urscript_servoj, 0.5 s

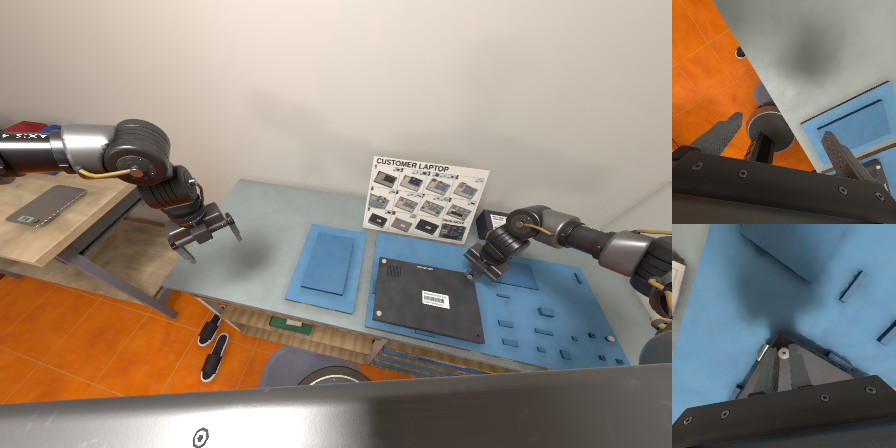R joints 57 59 -85 83 -64 -14 -10, 442 -488 882, 1 0 -100, -87 -49 0, 15. L joints 105 43 -114 117 -72 3 15, 455 296 1099, 0 0 -100, 54 -84 0, 110. Torso joints 902. Base. Camera 116 -4 1594, 63 -3 -78, -5 -100 0
servoj([0.9864, 1.0332, -1.4784, 1.4502, -1.1179, -0.2359, -0.1673]) # right
rq_move(221) # right
servoj([1.8247, 0.7500, -1.9983, 2.0500, -1.2601, 0.0562, 0.2631]) # left
rq_move(0) # left
set_torso([0.902])
set_base([0.000, 0.000, 0.0000])

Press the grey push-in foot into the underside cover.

servoj([0.9792, 1.0203, -1.4824, 1.4247, -1.1114, -0.2300, -0.1792]) # right
rq_move(186) # right
set_base([0.000, 0.000, 0.0004])
